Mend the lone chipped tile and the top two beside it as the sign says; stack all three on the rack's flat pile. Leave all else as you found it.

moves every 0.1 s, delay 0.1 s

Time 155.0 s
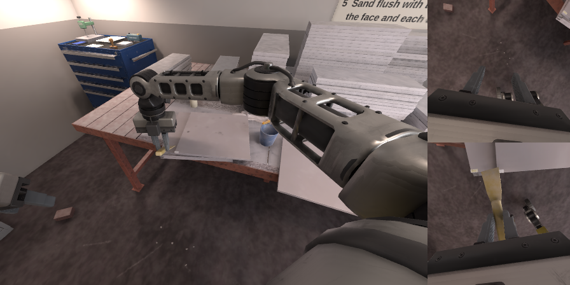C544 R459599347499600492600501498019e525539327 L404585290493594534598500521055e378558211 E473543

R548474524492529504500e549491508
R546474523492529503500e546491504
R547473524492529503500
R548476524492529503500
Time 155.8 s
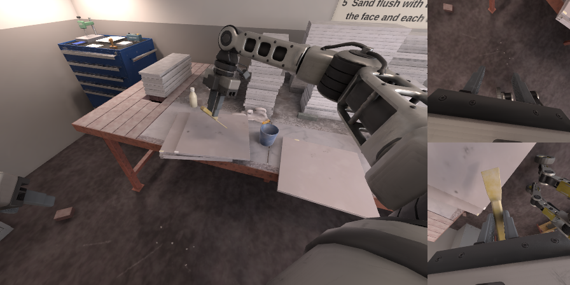C544 R500579368472594481561502421019e564533329 L404585290493594534598500521055e378558211 E473543

R546501527497529508500e537501487
R546505528498529508500
R546507528499529508500
R546509528499529508500
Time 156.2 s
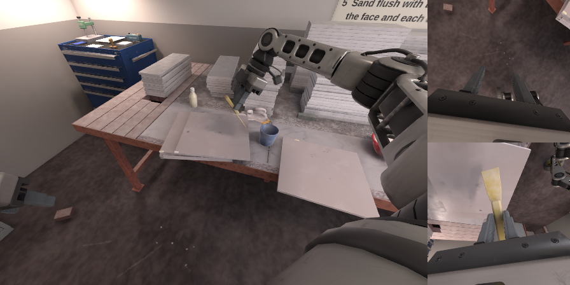C544 R520579380455589493522504402019e580534323 L404585290493594534598500521055e378558210 E473543

R547508528498529508500
R548508529498529509500
R545507527499527508500
R528505517500517505500
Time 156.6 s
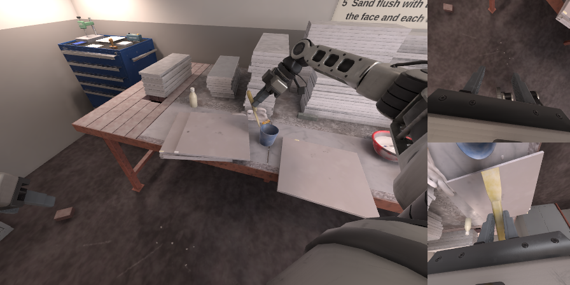C544 R540583392445583513478501402019e591537317 L404585290493594533598500521055e378558210 E473543

R509501506
R500500500
R499500499500500499500
hold
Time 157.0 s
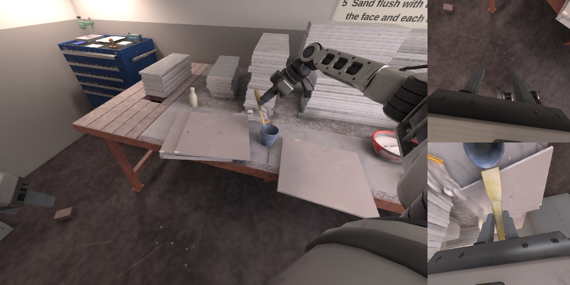C544 R545584395444581518469500405019e593538315 L404585290493594533598500521055e378558210 E473543

R500500500
R501502500
R505514498
R510527496
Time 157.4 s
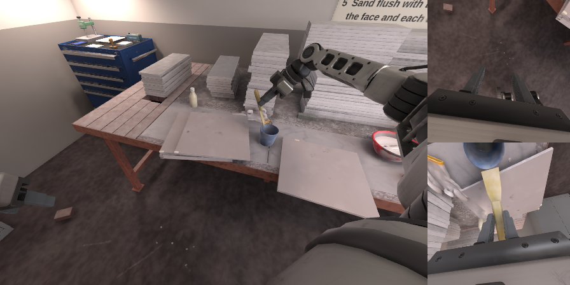C544 R545585395445581519468500405019e593538315 L404585290493594533598500521055e378558210 E473543

R513532495
R514531495
R513530495
R512528496e501505498
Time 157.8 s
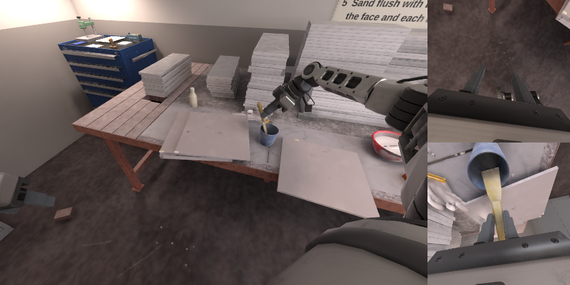C544 R550598393445581518468500405019e595542313 L404585290493594533598500521055e378558210 E473543

R510522497e500503500
R507514498
R503508498
hold
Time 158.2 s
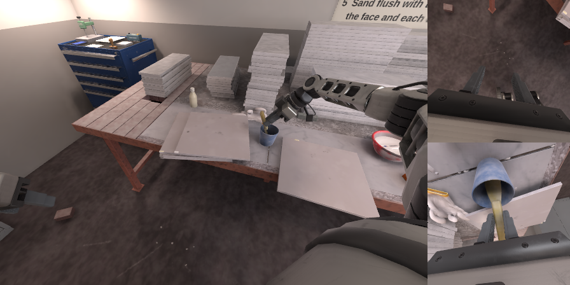C544 R554607391445581518468500405019e595543312 L404585290493594533598500521055e378558210 E473543

hold
hold
hold
R499497501
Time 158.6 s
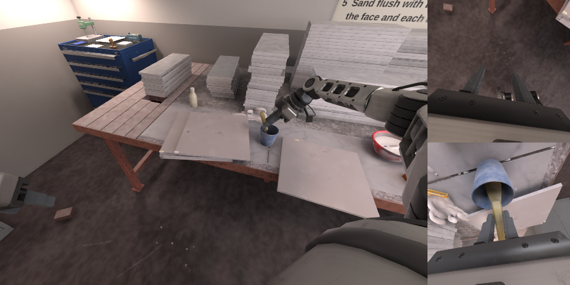C544 R554607391445581518468500405019e595544312 L404585290493594533598500521055e378558210 E473543

R493483503
R486469504
R483462505
R483461505
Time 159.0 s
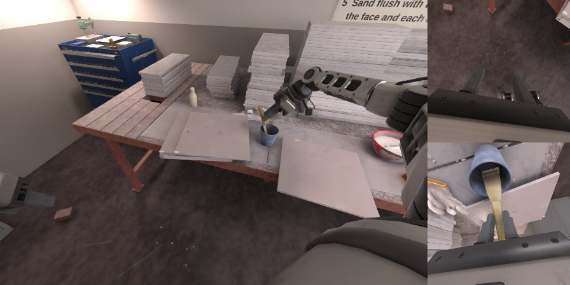C544 R550598393445581519468500405019e595542313 L404585290493594533598500521055e378558210 E473543

R482461502500497500500
R479463496500493498500
R468474484501484495500
R457485472501474492500e486490512
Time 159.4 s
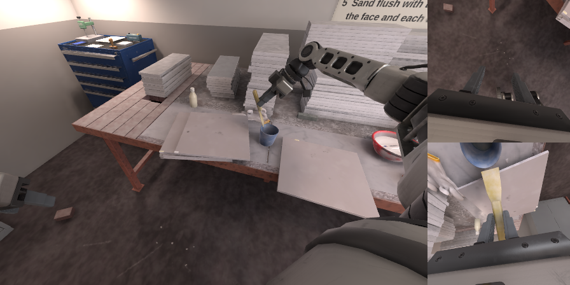C544 R542582392446583515476501403019e593538315 L404585290493594533598500521055e378558210 E473543

R451491466501469490500
R451491466501469490500
R451492467501469490500
R452494467502469490500
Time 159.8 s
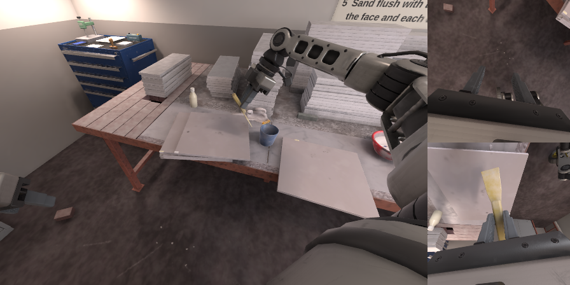C544 R521578378456590494520503402019e586534320 L404585290493594533598500521055e378558210 E473543

R452500468503469491500
R453508469504470492500
R452516470505470493500e464499513
R452522470507470494500
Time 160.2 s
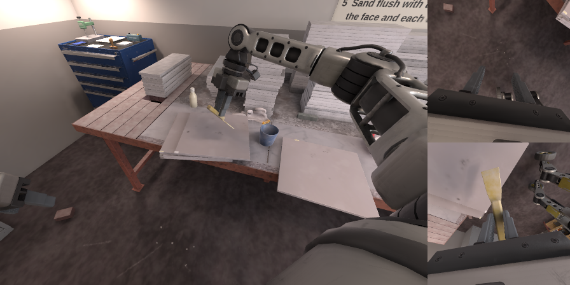C544 R500579364475595483562503422019e571533327 L404585290493594533598500521055e378558210 E473543

R453526471508470494500
R453530472508470495500
R452531472508470495500
R454530473508471495500e452508500
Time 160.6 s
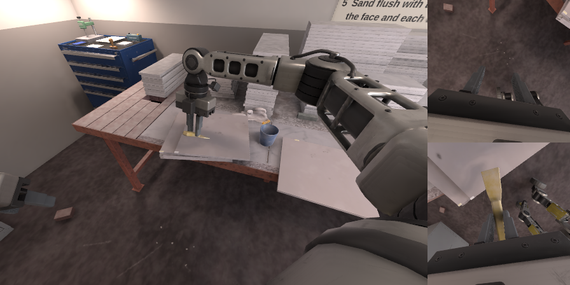C544 R480591352491599486591503458019e554535330 L404585290493594533598500521055e378558210 E473543

R464530479507477496500e459506498
R475530486505484498500
R488526493
R495519498500498500500
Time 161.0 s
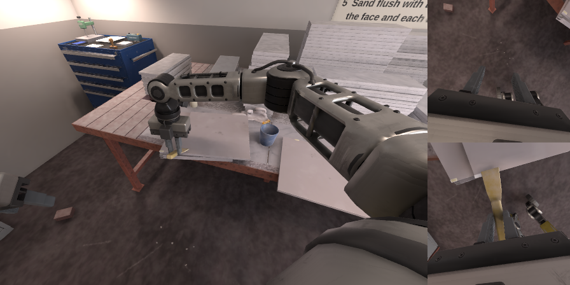C544 R466603344499600493599500488019e536539330 L404585290493594533598500521055e378558211 E473543

R493510500
R488503500
R485502500
R486502500
